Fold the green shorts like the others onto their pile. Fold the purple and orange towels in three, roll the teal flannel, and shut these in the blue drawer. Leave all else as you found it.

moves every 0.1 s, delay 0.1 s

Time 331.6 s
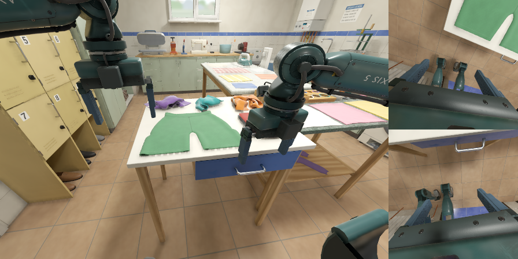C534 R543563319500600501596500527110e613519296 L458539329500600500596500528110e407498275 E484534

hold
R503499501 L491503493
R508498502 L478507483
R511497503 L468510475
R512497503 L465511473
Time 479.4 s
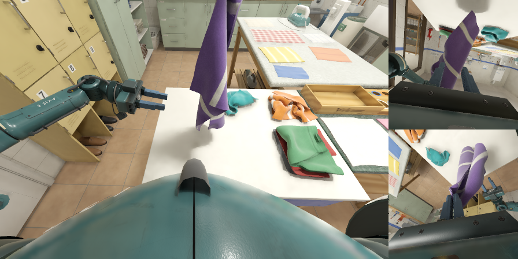C552 R518505342496590544445535424004e584485293 L476574343598522497503500600040e381560282 E500552

L507480494
L508479493500500498500
L508479493500500498500
L507481494500500498500
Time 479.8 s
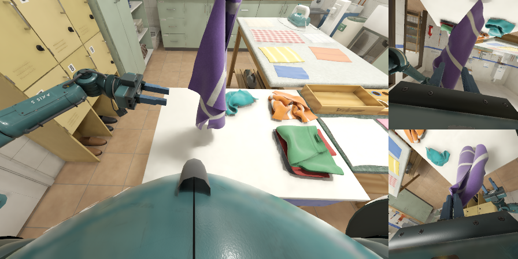C552 R518504342496590544445535424004e584485293 L479566341598519497503500600040e381558282 E500552

L505485496
L504490497499500499500
L502494498
hold
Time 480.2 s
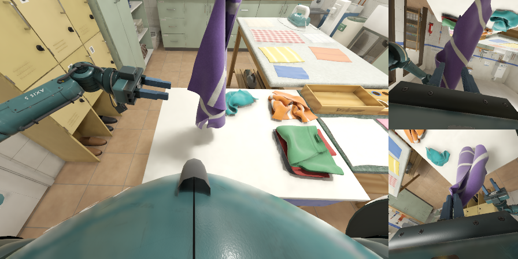C552 R518504342496590544445535424004e584485293 L481560339598517497503500600040e380556282 E500552

hold
hold
hold
hold
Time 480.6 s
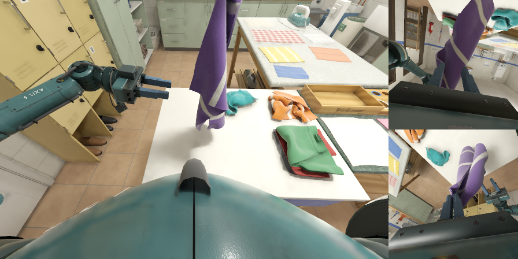C552 R518504342496590544445535424004e584485293 L482559338598517497503500600040e380556282 E500552

hold
hold
hold
hold
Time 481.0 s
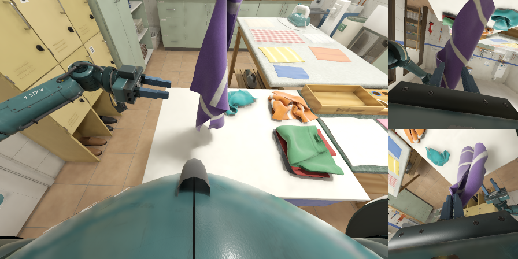C552 R518504342496590544445535424004e584485293 L482560338598517497503501600040e380556282 E500552

hold
hold
hold
hold
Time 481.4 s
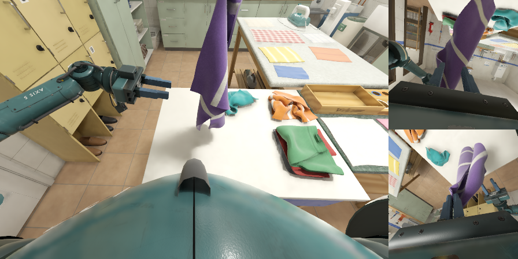C552 R518504342496590544445535424004e584485293 L482560338598517497503501600040e380556282 E500552

hold
hold
hold
hold
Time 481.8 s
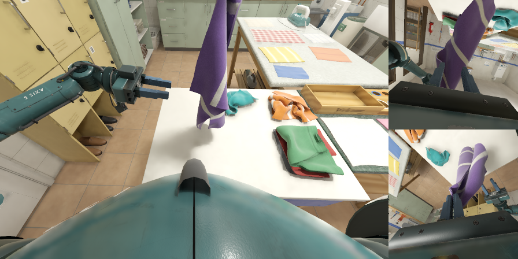C552 R518504342496590544445535424004e584485293 L482560338598517497503501600040e380556282 E500552

hold
hold
hold
hold
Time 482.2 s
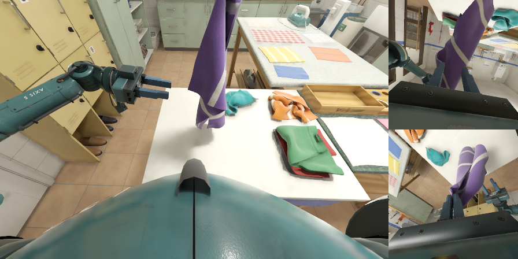C552 R518504342496590544445535424004e584485293 L482560338598517497503501600040e380556282 E500552

hold
hold
hold
hold
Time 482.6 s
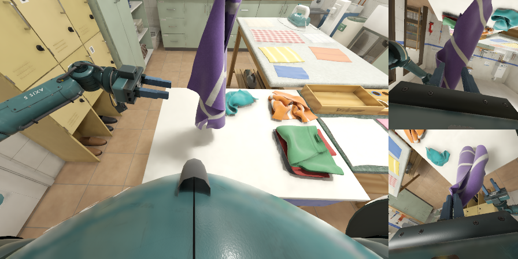C552 R518504342496590544445535424004e584485293 L482560338598517497503501600040e380556282 E500552

hold
L502497498501500500505
L504493495
L507488492
L510486491
L513486490
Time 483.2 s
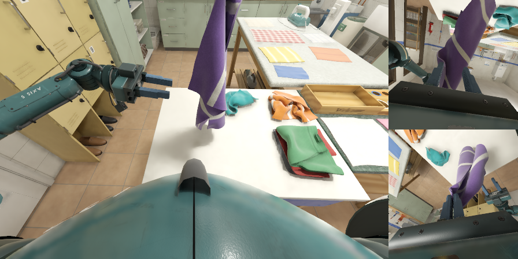C552 R518504342496590544445535424004e584485293 L483557337598517497503500600045e380555282 E500552

L515487491e501493505
L517491493e503492508
L518495496e506496510
L519498498
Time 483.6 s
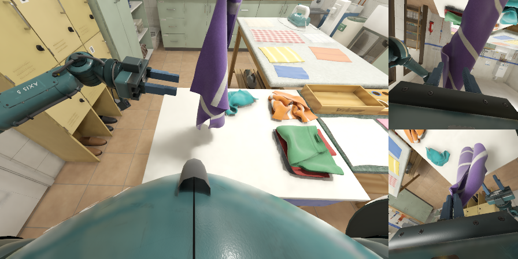C552 R518504342496590544445535424004e584485293 L489552333598517497503500600045e381552284 E500552

L520499500
L520499500
L519500499
L515500499
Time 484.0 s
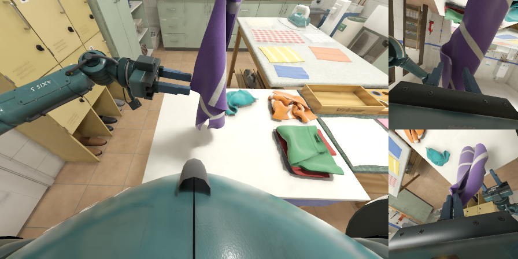C552 R518504342496590544445535424004e584485293 L498551333598517497504500600045e384552289 E500552

L511500499
L506500500
hold
hold
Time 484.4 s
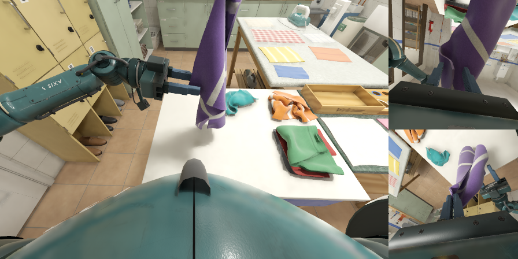C552 R518504342496590544445535424004e584485293 L503551332599517497503500600045e387553292 E500552

hold
hold
hold
hold
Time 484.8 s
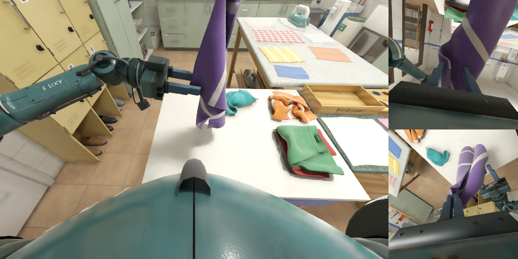C552 R518504342496590544445535424004e584485293 L503551332599517497503500600045e387553292 E500552

hold
hold
hold
hold
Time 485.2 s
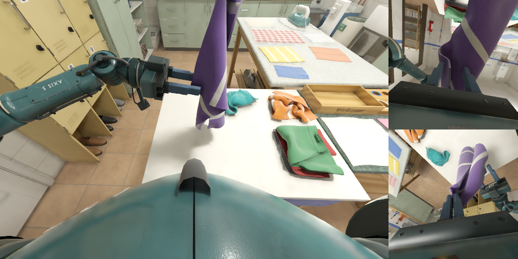C552 R518504342496590544445535424004e584485293 L503551332599517497503500600045e387553292 E500552

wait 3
L500500500500500500460
L500500500500500500460
L500500500500500500460
L500500500500500500464
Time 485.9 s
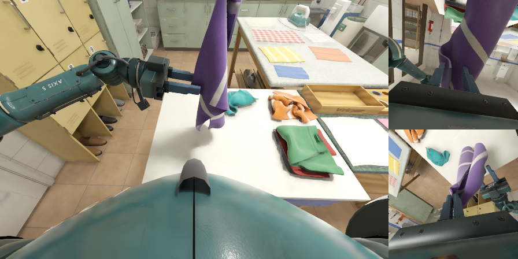C552 R518504342496590544445535424004e584485293 L503551332599517497503500600036e387553292 E500552

hold
hold
hold
hold
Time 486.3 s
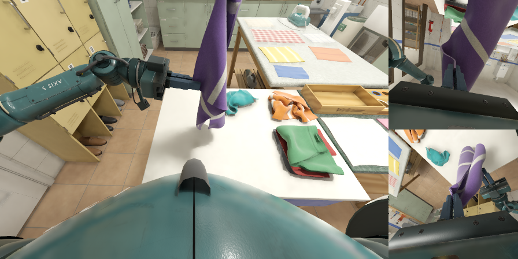C552 R518504342496590544445535424004e584485293 L503551333599517497503500600003e387553292 E500552

hold
hold
hold
hold
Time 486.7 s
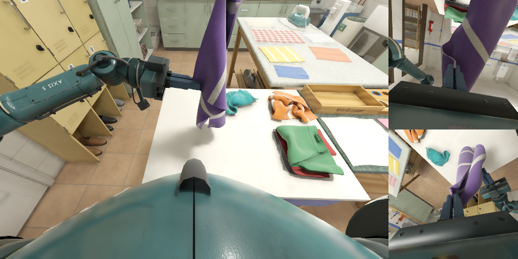C552 R518504342496590544445535424004e584485293 L503551333599517497503500600003e387553292 E500552

hold
hold
hold
hold
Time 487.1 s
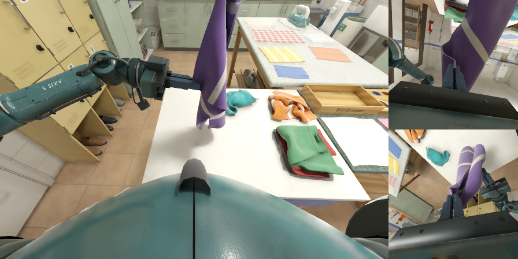C552 R518504342496590544445535424004e584485293 L503551332599517497503500600003e387553292 E500552

hold
hold
R501501502500499501500 L496498503500500502500
R502503505500497502500 L491495507501499504500
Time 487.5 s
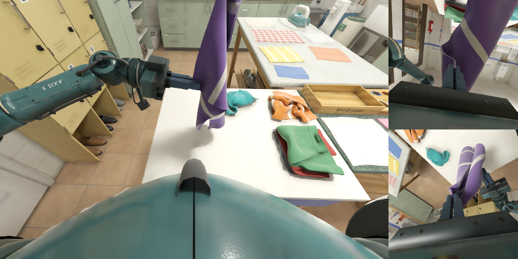C552 R518504342496590544445535424004e584485293 L502551333598517497503500600003e387553292 E500552

R504505509501494504500 L485492512502499507500
R504506511501492504500 L482491515503500509500
R505507512501491505500 L479489518503500510500
R505508513501490506500 L477488519503499511500
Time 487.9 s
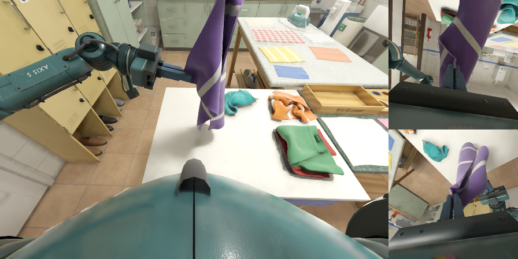C552 R519506346487589544451533420004e588488294 L496548338596527498503497600003e386547292 E500552

R505509513501489506500 L478486519503499512500
R505509513501489506500 L480487519503499512500
R504509513502489506500 L482487518503500512500
R503509513502489506500 L482487518504500512500
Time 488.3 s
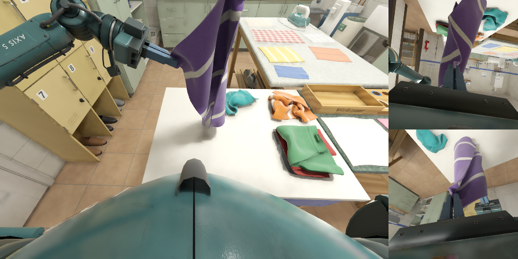C552 R522510351473586542461530413004e594495296 L487542346590543501502493600003e386539294 E500552

R502509512501489506500 L485486517504499512500
R501510512500490505500 L487487517504498512500
R500510511499490504500 L488487517505498512500
R500511510499490503500 L488486516505498511500
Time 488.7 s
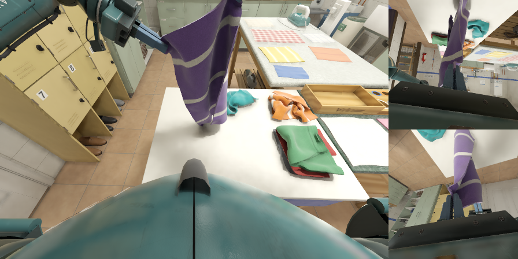C552 R522514356461584539472529409004e598502298 L481537353582558505503489599003e389531297 E500552

R501511510499490503500 L488486516505498511500
R500511510499490504500 L490486516505498511500
R500511511499491504500 L491486516505498512500
R500511510499491503500 L492487515505498511500
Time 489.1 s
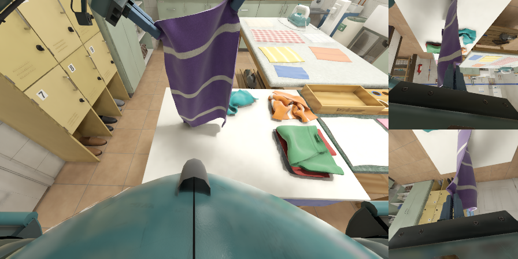C552 R522519360452582531484526405004e598507300 L476531360571569511502482598003e393523299 E500552

R500510508499491503500 L493487513505498510500e511479503
R500509507500492503500 L494489511504498509500
R500508506500494502500 L496490509503498507500
R500505504500495501500 L498494507503499505500
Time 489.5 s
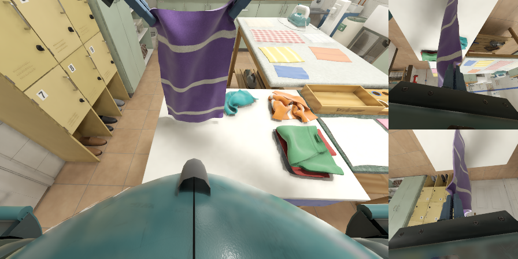C552 R523523364446580524494525403004e598512302 L473526365560578517503477597003e398515301 E500552

R499503502 L499497503502500503500
hold
hold
hold
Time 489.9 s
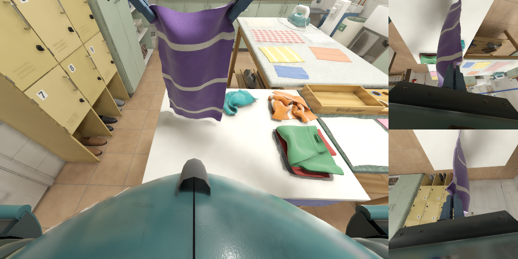C552 R522524365444580522497525403004e597514303 L473525366557580519503475597003e400512302 E500552

hold
hold
hold
hold
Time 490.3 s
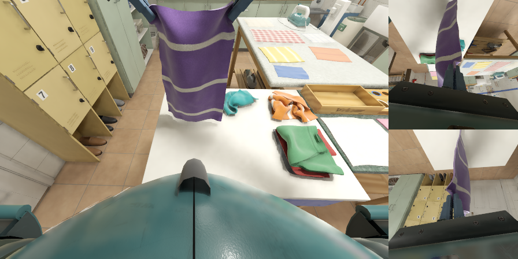C552 R522525365444580522497525403004e597514303 L473525366557580519503475597003e400512302 E500552

hold
hold
hold
hold
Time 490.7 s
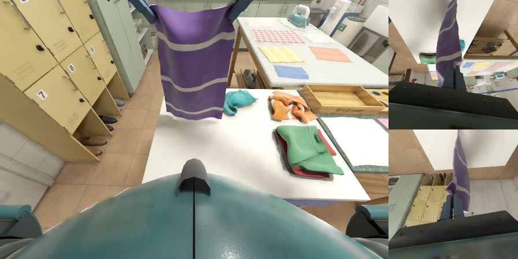C552 R522524365445580523497525403004e597514303 L473525366557580519503475597003e400512302 E500552

hold
hold
hold
hold
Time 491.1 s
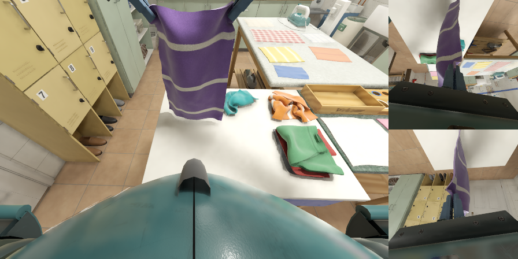C552 R522524365445580523497525403004e597514303 L473525366557580519503475597003e400512302 E500552

hold
hold
hold
hold
